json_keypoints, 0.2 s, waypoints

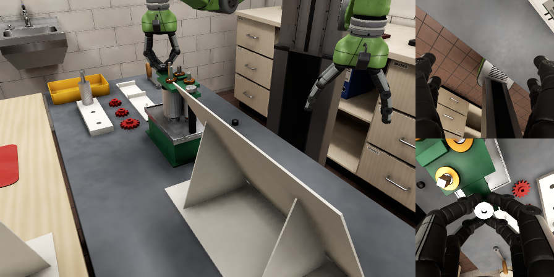R 518 -163 1063, 0 0 -100, 71 -70 0, 6, tips 19 -11 147, 18 11 147, -18 7 147, -18 -7 147. L 456 336 1060, 0 0 -100, 32 -95 0, 126, tips 18 74 147, 18 -74 147, -18 -74 147, -18 74 147. Base. Camera 1089 503 1345, -64 -56 -52, -65 76 -1
{"right": {"points": [518.1, -163.1, 1182.6, 508.8, -153.8, 1062.6, 527.2, -172.0, 1062.5], "thumb": [18.6, -11.1, 146.7], "index": [18.4, 10.9, 147.4], "middle": [-18.4, 6.9, 147.4], "ring": [-18.4, -7.2, 147.5]}, "left": {"points": [456.2, 336.3, 1179.6, 479.3, 266.9, 1059.7, 432.7, 405.4, 1059.6], "thumb": [18.4, 74.0, 146.6], "index": [18.4, -74.1, 146.5], "middle": [-18.4, -74.1, 146.5], "ring": [-18.4, 74.1, 146.5]}, "base": [0.0, 0.0, 0.000]}

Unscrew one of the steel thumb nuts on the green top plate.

{"right": {"points": [518.2, -162.4, 1182.9, 508.0, -163.4, 1062.9, 527.9, -162.4, 1062.9], "thumb": [18.4, 0.0, 142.3], "index": [18.4, -4.8, 140.4], "middle": [-18.4, -7.9, 140.1], "ring": [-18.4, 4.9, 140.1]}, "left": {"points": [455.9, 336.0, 1179.8, 478.4, 266.4, 1059.9, 433.1, 405.3, 1059.8]}, "base": [0.3, -0.5, 0.001]}
